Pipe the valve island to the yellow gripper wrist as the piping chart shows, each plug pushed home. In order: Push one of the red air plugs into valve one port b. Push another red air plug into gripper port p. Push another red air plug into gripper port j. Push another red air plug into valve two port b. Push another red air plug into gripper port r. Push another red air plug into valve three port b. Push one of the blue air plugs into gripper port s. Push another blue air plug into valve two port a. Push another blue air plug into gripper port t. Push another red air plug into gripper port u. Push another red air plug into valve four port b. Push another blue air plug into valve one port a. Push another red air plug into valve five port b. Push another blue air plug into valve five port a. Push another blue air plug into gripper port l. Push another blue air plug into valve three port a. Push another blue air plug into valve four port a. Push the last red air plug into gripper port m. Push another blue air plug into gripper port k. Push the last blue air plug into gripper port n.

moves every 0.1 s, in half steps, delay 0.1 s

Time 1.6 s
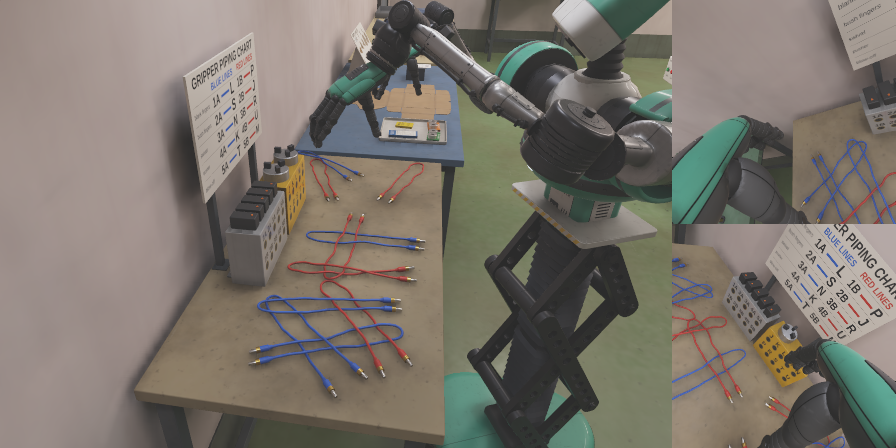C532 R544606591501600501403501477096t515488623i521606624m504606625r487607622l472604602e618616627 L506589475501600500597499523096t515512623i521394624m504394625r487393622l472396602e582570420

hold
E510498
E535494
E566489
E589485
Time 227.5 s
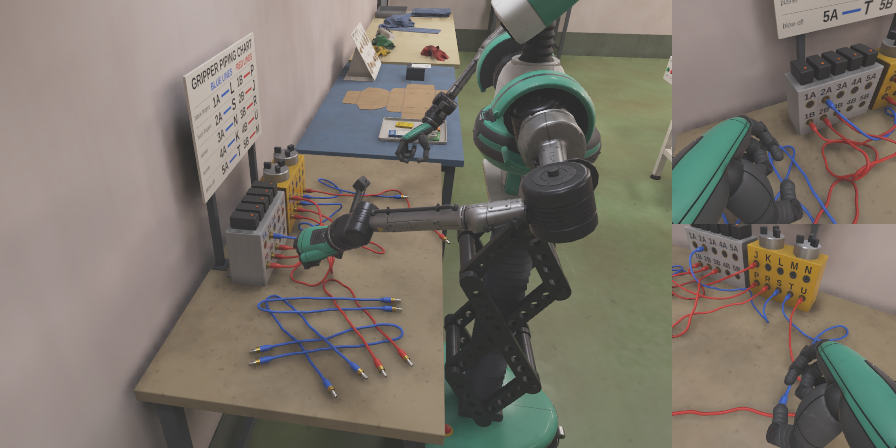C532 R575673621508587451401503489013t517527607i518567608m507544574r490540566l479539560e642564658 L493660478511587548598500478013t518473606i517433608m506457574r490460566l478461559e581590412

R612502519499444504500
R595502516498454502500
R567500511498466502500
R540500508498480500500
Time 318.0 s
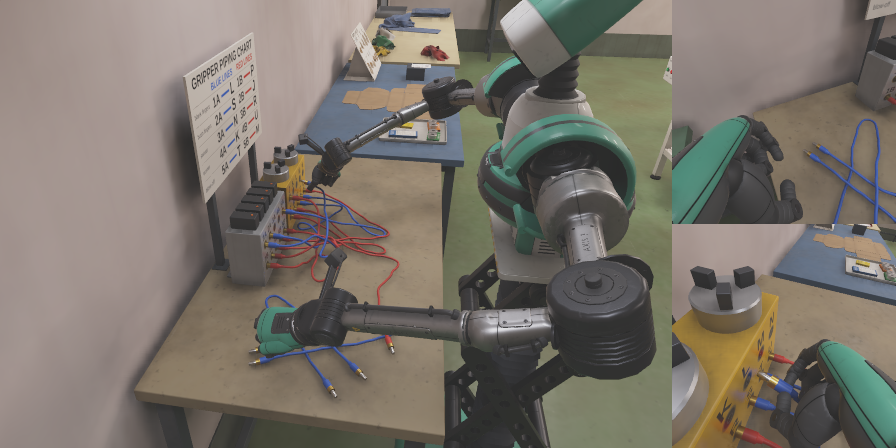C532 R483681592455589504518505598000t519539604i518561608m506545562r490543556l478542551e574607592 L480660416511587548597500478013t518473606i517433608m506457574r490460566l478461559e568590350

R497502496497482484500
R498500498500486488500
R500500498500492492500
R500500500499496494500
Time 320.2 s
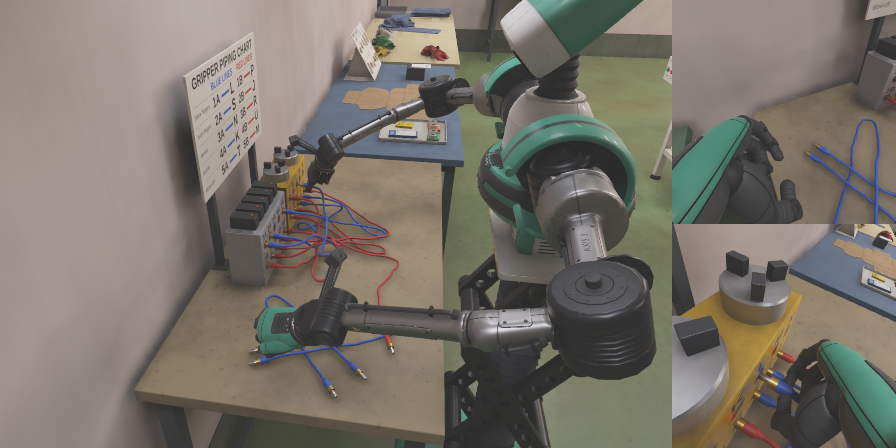C532 R480681592463593499509505599000t518538605i518560606m506545562r490543556l478542551e572607591 L480660416511587548597500478013t518473606i517433608m506457574r490460566l478461559e568590350

R490496502502508518500t501517490i504481486
R492494502503504514500
R492494502502502508500
hold
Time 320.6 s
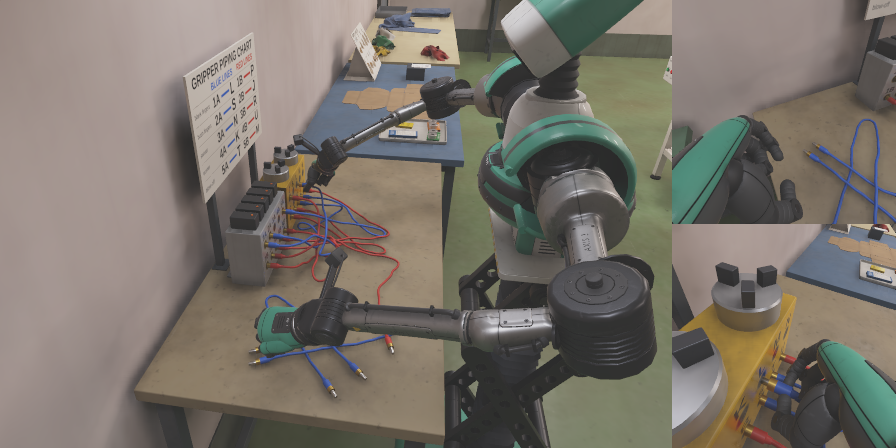C532 R479681592455589501513505599000t517538605i519560606m506545562r490543556l478542551e573608591 L480660416511587548597500478013t518473606i517433608m506457574r490460566l478461559e568590350

hold
hold
R498494498
hold
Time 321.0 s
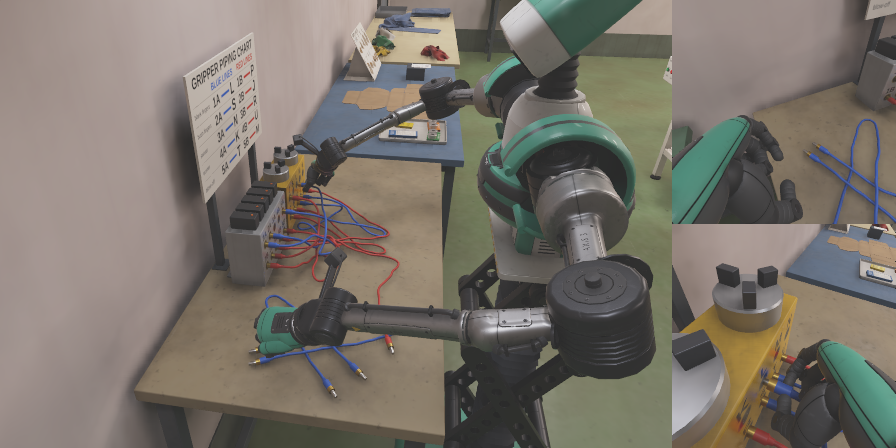C532 R478681592454589501513505599000t517538605i519560606m506545562r490543556l478542551e573609591 L480660416511587548598500478013t518473606i517433608m506457574r490460566l478461559e568590350

R492494500500500502500
R484494503500502502500
R476494503500504502500
R470494502500504502500i504481487
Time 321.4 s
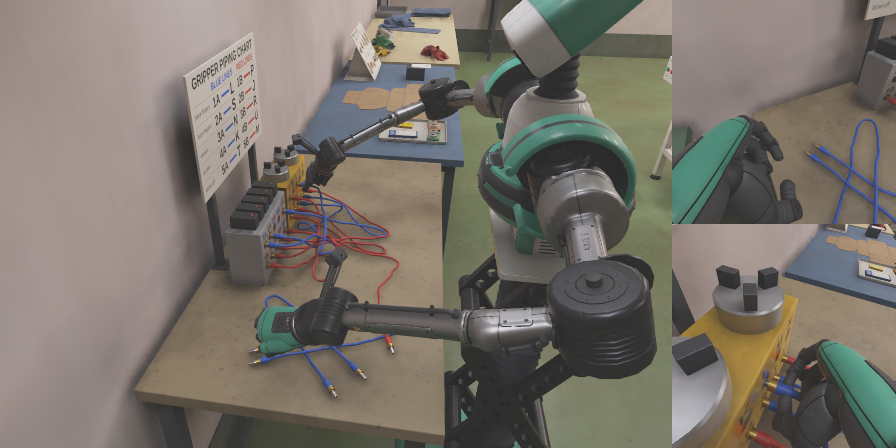C532 R477681593454589503515505599000t516538605i519560606m506545562r490543556l478542551e571609590 L480660416511587548597500478013t518473606i517433608m506457574r490460566l478461559e568590350

R468494502
R474494501500500502500
R484494501500498502500t506518489i504482490
R496494499500496502500
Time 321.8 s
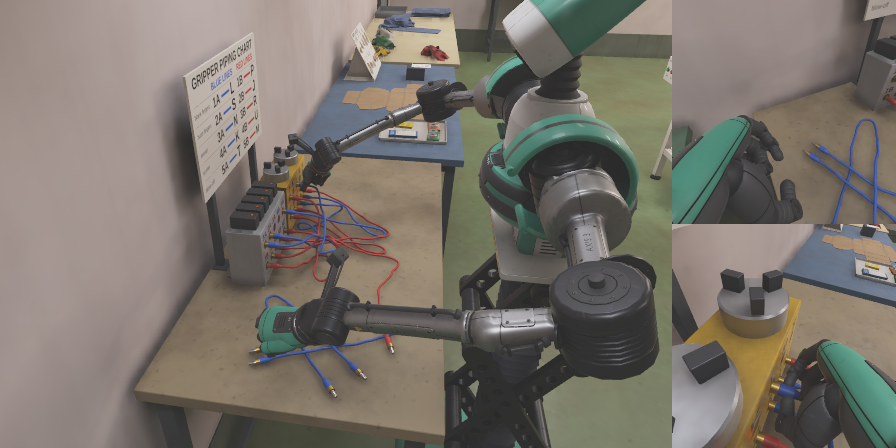C532 R476681593454589504517505598000t514538604i518560606m506545562r490543556l478542551e570610589 L481660416511587548597500478013t518473606i517433608m506457574r490460566l478461559e568590350

R502494498500494500500
R504496497500492500500
R504496497
hold
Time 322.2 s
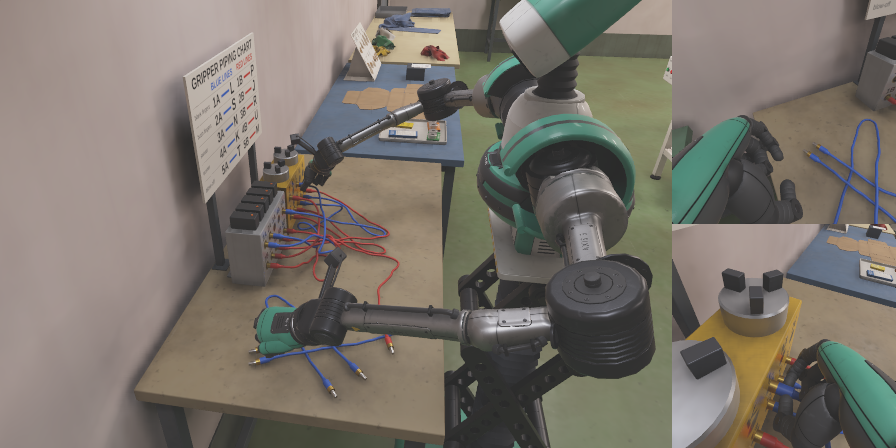C532 R476681593453588502513505599000t516538605i518560607m506545562r490543556l478542551e572609590 L480660416511587548598500478013t518473606i517433608m506457574r490460566l478461559e568590350

hold
Rt503514491i503485491
Rt501505498i501494498
Rt500499500i499500500
Ri499501500
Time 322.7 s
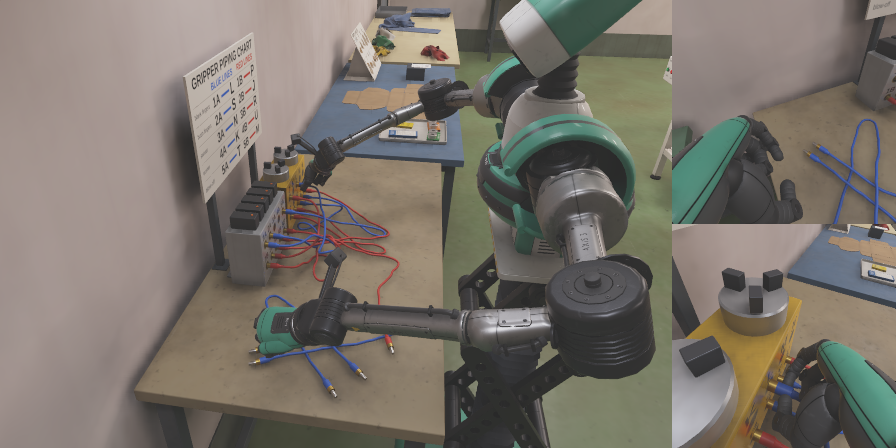C532 R476681593453588502513505599001t516537606i519561608m506545562r490543556l478542551e572609590 L480660416511587548597500478013t518473606i517433608m506457574r490460566l478461559e568590350

Rt500498500i500501499
Ri500502499
Rt500498500
hold
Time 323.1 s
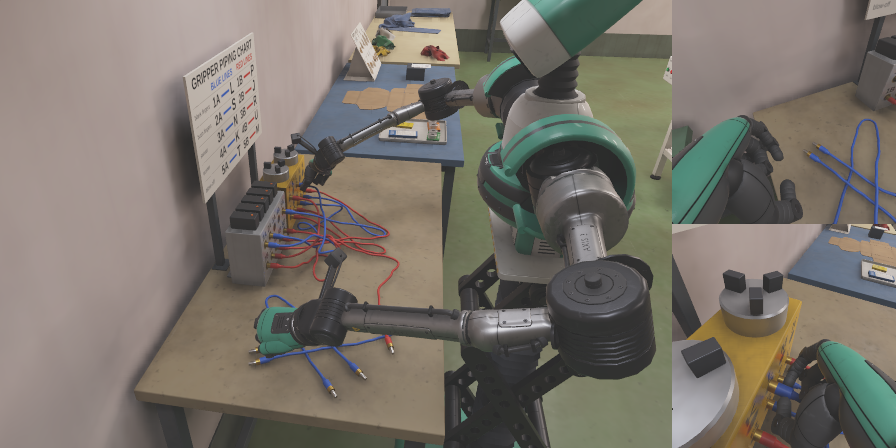C532 R476680593453588502513505599005t516535606i518564607m506545562r490543556l478542551e572609591 L480660416511587548598500478013t518473606i517433608m506457574r490460566l478461559e568590350

hold
Rt501497500m500499505r500500503l500500502
Rt501497500m500499506r500498506l501498505
Rt501497500m500500506r500499504l500499503
R504498499m500500506r500498505l501498505
